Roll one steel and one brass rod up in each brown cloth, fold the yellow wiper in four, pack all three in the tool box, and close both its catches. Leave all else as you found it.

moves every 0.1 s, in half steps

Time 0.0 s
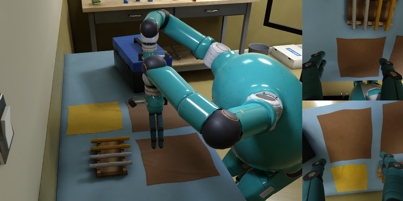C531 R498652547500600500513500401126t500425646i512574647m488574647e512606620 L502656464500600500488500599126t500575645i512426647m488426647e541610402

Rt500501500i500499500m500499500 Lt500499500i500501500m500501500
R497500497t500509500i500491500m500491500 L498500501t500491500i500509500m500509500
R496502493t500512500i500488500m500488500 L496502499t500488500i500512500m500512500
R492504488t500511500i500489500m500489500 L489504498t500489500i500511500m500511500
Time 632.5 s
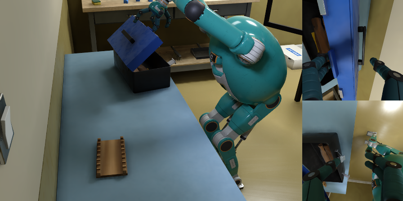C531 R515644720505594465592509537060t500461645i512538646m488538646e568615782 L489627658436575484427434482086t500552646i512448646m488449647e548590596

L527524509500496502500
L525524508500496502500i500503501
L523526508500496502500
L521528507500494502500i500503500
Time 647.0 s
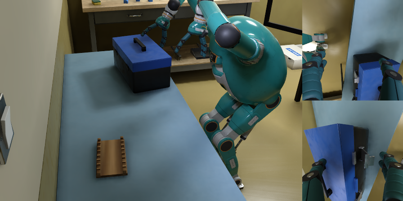C531 R502658694448582476576557530126t500426645i512573646m488573646e562606776 L546641605476597492408475470126t500574646i512427647m488427647e572598536

R494506490501502504500e512452476 L508500485501500494500
R494506492501500504500e517450473 L505500487
R495504495e519450472 L502502490500500498500
R497502495500500502500e517460475 L501502494500500498500
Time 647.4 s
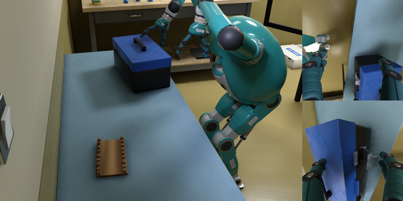C531 R501660692445580477574560530126t500426645i512573646m488573646e566595771 L548642602480598493407478470126t500574646i512427647m488427647e575600534

Re510478486
R500502500
hold
hold
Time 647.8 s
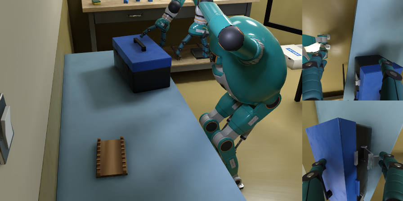C531 R501660692444580477574560530126t500426645i512573646m488573646e567592769 L548642601480598493407479470126t500574646i512427647m488427647e575600534

R500494500
R498490500
R496488499
R496488499
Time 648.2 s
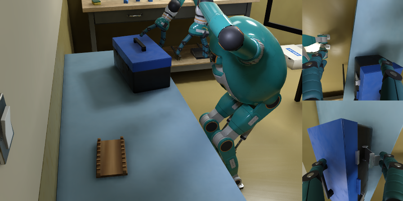C531 R500658692444580477574560530126t500426645i512573646m488573646e567592769 L548642601480598493407479470126t500574646i512427647m488427647e575600534

R496486499
R495484497
R493486496
R492488498
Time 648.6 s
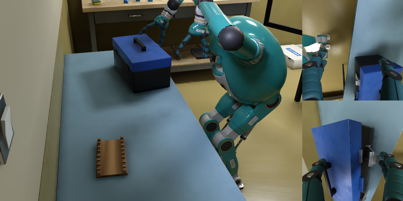C531 R499655691444580477574560530126t500426645i512573646m488573646e567592768 L548642601480598493407479470126t500574646i512427647m488427647e575600534

R492488498
R492488498i500499501
R491488496
R489490495
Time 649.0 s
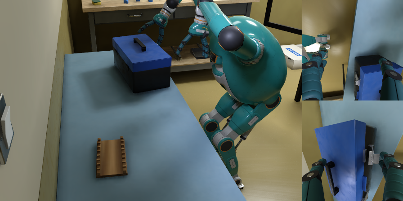C531 R498652691444580477574560530126t500426645i512574646m488573646e567591768 L548642601480598493407479470126t500574646i512427647m488427647e575600534

R489490495
R491492496
R492494498
R492494498
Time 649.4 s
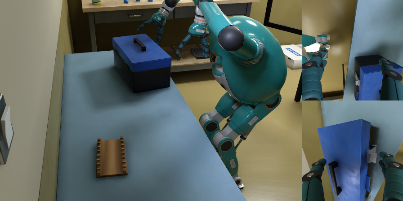C531 R496651690444580477574560530126t500426645i512573647m488573646e566590766 L548642601480598493407479470126t500574646i512427647m488427647e575600534

R494496499
R495498497
R495500497
R496500499
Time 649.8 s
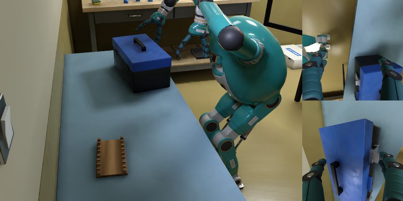C531 R494650689444580477574560530126t500426645i512573647m488573646e565589765 L548642601480598493407479470126t500574646i512427647m488427647e575600534

R496500499
hold
Ri500499499
R498500500i500499500
Rm500499501
Ri500498501
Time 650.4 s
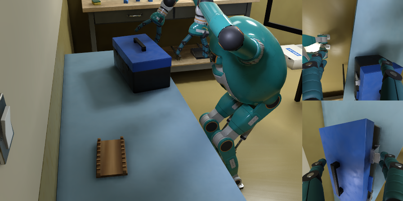C531 R494650689444580477574560530126t500426645i512575646m488574646e565589765 L548642601480598493407479470126t500574646i512427647m488427647e575600534

R500500500m500498501
R504498501500500498500i500497501
R507494504499498496500
R511490505500498494500
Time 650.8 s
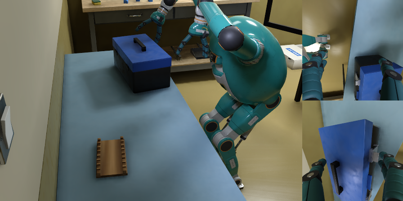C531 R495649690446581477575559530126t500426645i512572647m488573647e565590766 L548642601480598493407479470126t500574646i512427647m488427647e575600534

R515488508500498492500i500501500
R517484513499496487500i500501500
R519482521498496485500m500501500
R518480535498496483500e504540532
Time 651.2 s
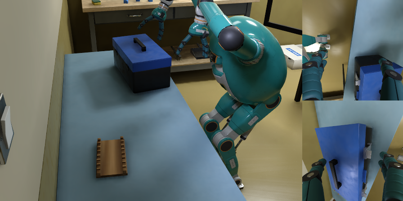C531 R499646693454585475580552532126t500426645i512573647m488573647e565595771 L548642601480598493407479470126t500574646i512427647m488427647e575600534

R513480547499496481500e509536529
R512480550497494479500e519524523
R513478555497494479500m500499500
R512478557497496479500
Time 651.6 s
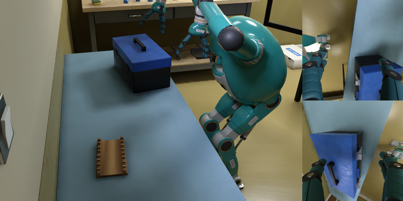C531 R502641704469590471585540534126t500426645i512573647m488573647e569600775 L548642601480598493407479470126t500574646i512427647m488427647e575600534

R512480557497496479500
R510480558497496479500
R510482558497496481500e506512510
R510492558497496481500e501518513
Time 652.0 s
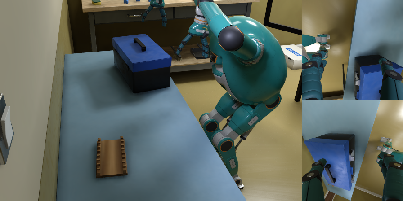C531 R505637716484593467589528535126t500426645i512573647m488573647e573601777 L548641601480598493407479470126t500574646i512427647m488427647e575600534

R508500560499496481500e498518510
R506506557499498481500e500512506
R505508553498500483500e500512506
R507506547499500487500e500512506
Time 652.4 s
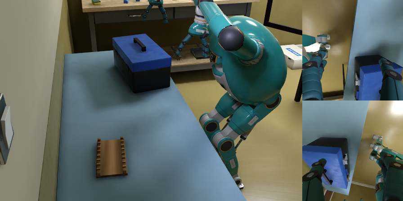C531 R506638728496594465592517536126t500426645i512573647m488573647e573604779 L548642601480598493407479470126t500574646i512427647m488427647e575600534

R506506541501498490500e494520509
R504504534501498490500e487524509
R501504527500498492500e485524509
R499504518500500494500e488518505
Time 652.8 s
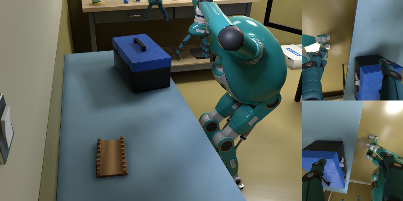C531 R507639735502593464592512537126t500426645i512573647m488573647e572609781 L548642601480598493407479470126t500574646i512427647m488427647e575600534

R501502511e493510502
R501502504500500498500
hold
R500500500
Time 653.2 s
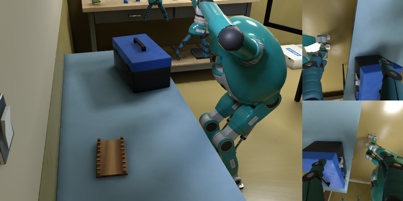C531 R507639736504593464592511537126t500426645i512573647m488573647e571610781 L548642601480598493407479470126t500574646i512427647m488427647e575600534

hold
hold
hold
hold
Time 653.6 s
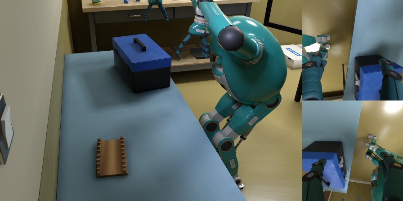C531 R507639736504593464592511537126t500426645i512573647m488573647e571610781 L548642601480598493407479470126t500574646i512427647m488427647e575600534

hold
hold
hold
hold
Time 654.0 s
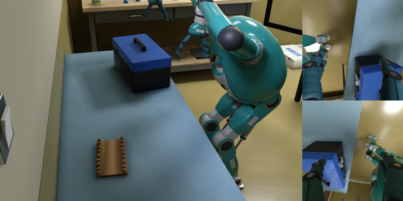C531 R507639736504593464592511537126t500426645i512573647m488573647e571610781 L548642601480598493407479470126t500574646i512427647m488427647e575600534

done
